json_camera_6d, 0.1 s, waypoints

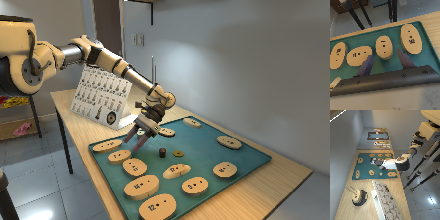R -133 132 735, -63 76 -19, -60 -31 74, 67. Base. Camera 447, 2 -93 -37
{"arm": {"position": [-0.133, 0.132, 0.735], "rotation": [-0.504, -0.577, -0.643, -0.596, -0.307, 0.742], "gripper": 0.067}, "base": [0.000, 0.000, 0.000]}

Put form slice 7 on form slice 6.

{"arm": {"position": [-0.150, 0.157, 0.732], "rotation": [-0.504, -0.577, -0.643, -0.596, -0.307, 0.742], "gripper": 0.067}, "base": [0.000, 0.000, -0.001]}
